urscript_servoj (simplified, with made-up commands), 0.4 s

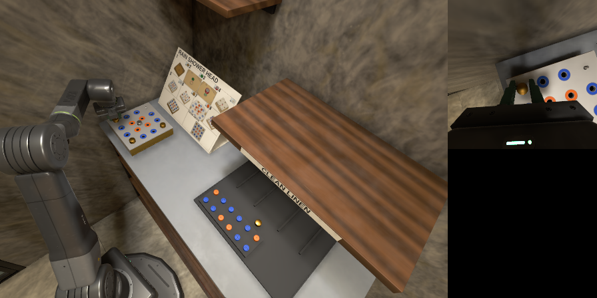R joints -51 39 62 7 59 -18, 500 486 69, 14 34 -93, 92 -39 0, 28. Torso joints 290. Base. Camera 216 -278 803, 52 32 -79, 63 -77 10
servoj([-0.8980, 0.6741, 1.0740, 0.1200, 1.0292, -0.3141])
rq_move(190)
set_torso([0.290])
set_base([0.000, 0.000, 0.0000])

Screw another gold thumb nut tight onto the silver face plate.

servoj([-0.8960, 0.6285, 1.1495, 0.1208, 0.9976, -0.3194])
rq_move(192)
set_base([0.000, 0.000, -0.0004])
